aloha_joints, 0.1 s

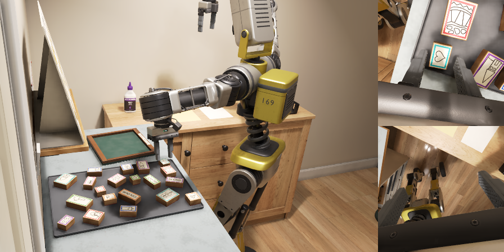R joints -24 140 54 84 -45 108 -144, 387 -254 451, 0 0 -100, 0 -100 0, 110. L joints 100 75 -125 137 -100 81 -146, 241 290 49, -18 10 -98, 48 88 0, 43. Torso joints 452. Base. Camera -419 1330 756, 43 -80 -42, -86 -50 7
[1.748, 1.310, -2.174, 2.396, -1.749, 1.419, -2.551, 0.39, -0.424, 2.447, 0.948, 1.471, -0.786, 1.878, -2.516, 1.00, 0.452, 0.000, 0.000, 0.000]

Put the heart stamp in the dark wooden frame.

[1.718, 1.296, -2.186, 2.385, -1.779, 1.391, -2.541, 0.39, -0.424, 2.447, 0.948, 1.470, -0.786, 1.878, -2.516, 1.00, 0.452, 0.000, 0.000, 0.000]
